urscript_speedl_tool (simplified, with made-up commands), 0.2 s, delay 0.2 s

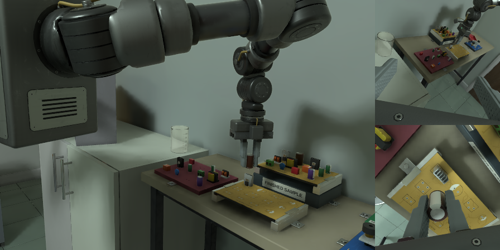R 184 280 844, 1 100 0, 98 -1 19, 23. L -427 54 1134, 94 28 -17, -13 -17 -98, 110. Base. Camera 387, 1 21 98, 100 -3 0

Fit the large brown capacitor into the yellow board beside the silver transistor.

right: speedl(in_tool([-0.046, 0.032, 0.108, 0.01, 0.00, -0.69]), a=5)
right: rq_move(212)
left: speedl(in_tool([0.000, 0.000, 0.000, 0.00, 0.00, 0.00]), a=5)
left: rq_move(0)
set_base([0.000, 0.000, 0.00])
